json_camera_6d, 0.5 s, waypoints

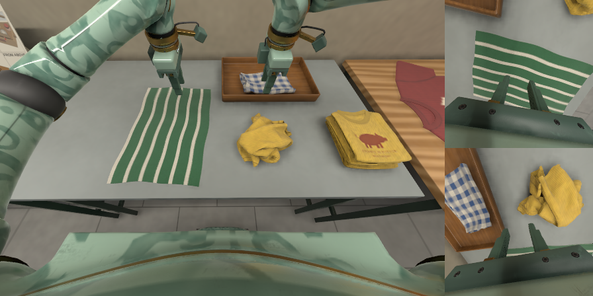R 136 -201 461, 0 40 92, -1 92 -40, 41. L -133 -194 459, 1 42 91, 0 91 -42, 38. Base. Head 0 60. Camera 1271, 0 -50 -87
{"right": {"position": [0.136, -0.201, 0.461], "rotation": [1.000, 0.007, -0.005, -0.009, 0.917, -0.398], "gripper": 0.041}, "left": {"position": [-0.133, -0.194, 0.459], "rotation": [1.000, 0.000, -0.006, -0.002, 0.909, -0.416], "gripper": 0.038}, "base": [0.000, 0.000, 0.000], "head": [-0.001, 1.050]}

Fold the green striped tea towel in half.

{"right": {"position": [0.136, -0.201, 0.461], "rotation": [1.000, 0.007, -0.006, -0.009, 0.917, -0.398], "gripper": 0.041}, "left": {"position": [-0.133, -0.194, 0.459], "rotation": [1.000, 0.000, -0.006, -0.002, 0.909, -0.416], "gripper": 0.038}, "base": [-0.034, 0.121, -0.002], "head": [-0.001, 1.050]}
